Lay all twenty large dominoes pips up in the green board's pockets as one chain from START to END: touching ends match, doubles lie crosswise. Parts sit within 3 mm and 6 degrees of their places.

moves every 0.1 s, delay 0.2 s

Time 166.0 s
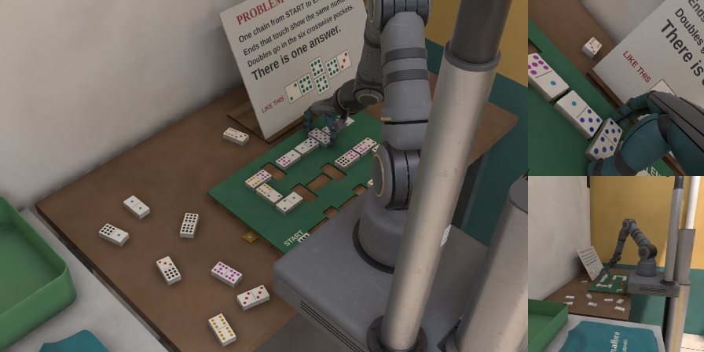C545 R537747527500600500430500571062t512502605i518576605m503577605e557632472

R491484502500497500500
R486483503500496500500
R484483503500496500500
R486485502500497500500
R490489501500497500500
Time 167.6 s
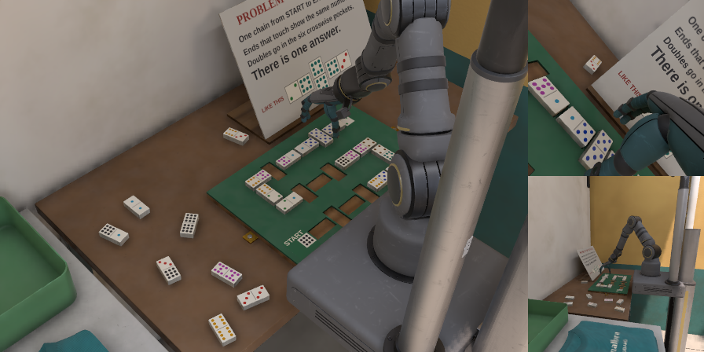C545 R541737520500600500425500567072t512497605i518581605m503582605e565627458

B476497500
B488502500
B488510500
B479519500
B474523500
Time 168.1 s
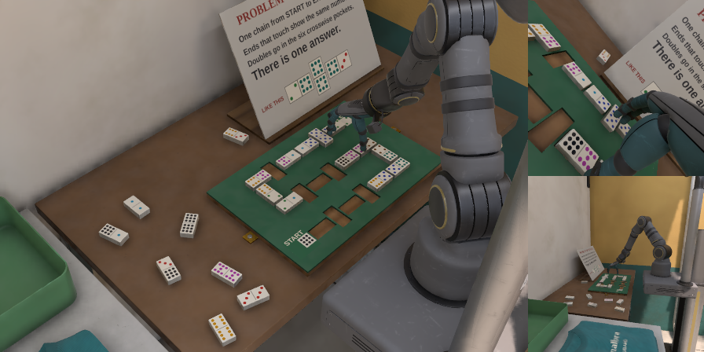C545 R549738511500600500425500566072t512497605i518581605m503582605e574628449

B478519500
B489510500
hold
hold
hold
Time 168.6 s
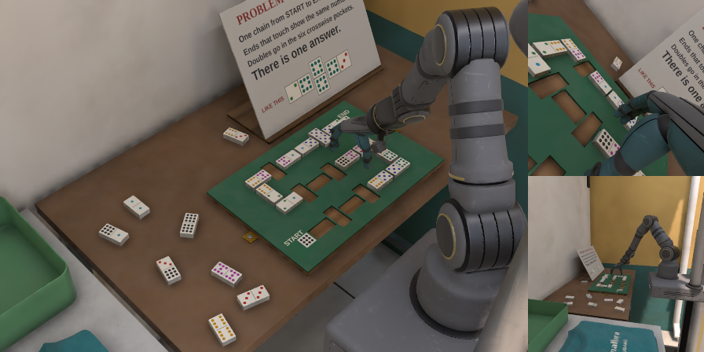C545 R550737499500600500425500567072t512497605i518581605m503582605e575627438

hold
hold
hold
R492501503
R482502506501499499500
R467503511501498499500
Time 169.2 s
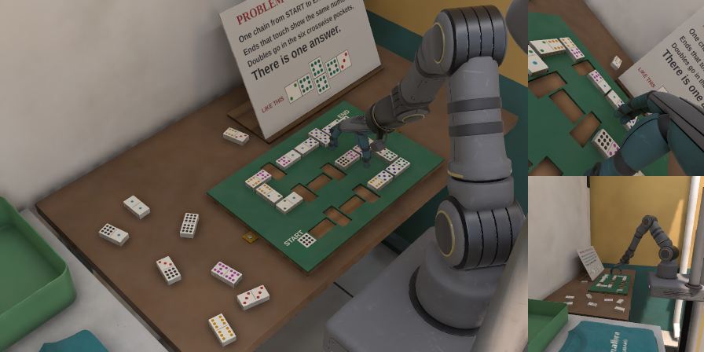C545 R550737500500600500425500567072t512497605i518581605m503582605e575628438

R456503515502497499500
R446503520502496498500
R438501524503495498500
R434500528503495498500
R434499530503495498500
